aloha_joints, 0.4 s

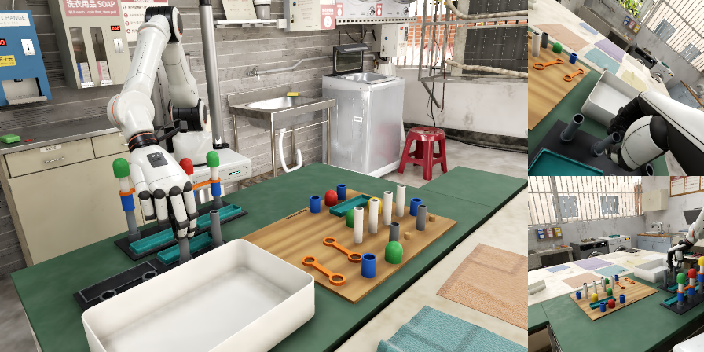R joints 32 24 99 36 38 -79, 663 -253 927, 3 2 -100, 100 7 3, 14, tips 21 45 177, 34 82 178, 9 79 177, -14 61 79, -31 60 72. Torso joints 478. Base. Camera 1417 -451 1317, -82 46 -34, 50 86 -6
[0.558, 0.420, 1.730, 0.625, 0.655, -1.387, 0.10, 0.021, 0.045, 0.177, 0.034, 0.082, 0.178, 0.009, 0.079, 0.177, -0.014, 0.061, 0.079, -0.031, 0.060, 0.072, 0.478, 0.000, 0.000, 0.000]

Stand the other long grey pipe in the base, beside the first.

[0.540, 0.377, 1.696, 0.523, 0.709, -1.286, 0.23, 0.021, 0.037, 0.177, 0.034, 0.093, 0.178, 0.009, 0.092, 0.178, -0.014, 0.058, 0.082, -0.031, 0.059, 0.075, 0.478, 0.000, 0.000, 0.000]
